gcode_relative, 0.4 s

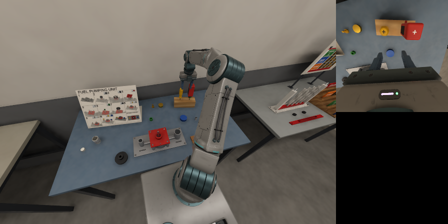R 627 -211 248, 0 0 -100, -17 -99 0, 54. Base. Camera -2 127 759, 63 -19 -75, -29 -96 0

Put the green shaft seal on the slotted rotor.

G91 G1 X-28.7 Y79.2 Z-41.1 A-0.4 B-0.3 C6.7 S53.9
